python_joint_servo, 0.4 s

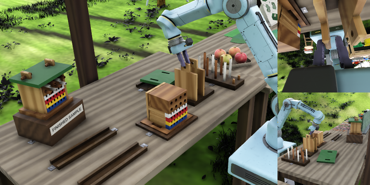R joints 4 31 10 85 -37 109 -28, 525 29 189, -42 1 -91, -1 -100 0, 23. Torso joints 473. Base. Camera -293 1087 771, 64 -61 -47, -71 -70 -8
arm.servo_j([0.065, 0.534, 0.178, 1.480, -0.652, 1.907, -0.492])
arm.gripper.move(0.023)
torso.move(0.473)
base.move(0.000, 0.000, 0.000)

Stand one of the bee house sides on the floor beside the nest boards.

arm.servo_j([0.065, 0.549, 0.175, 1.513, -0.622, 1.841, -0.460])
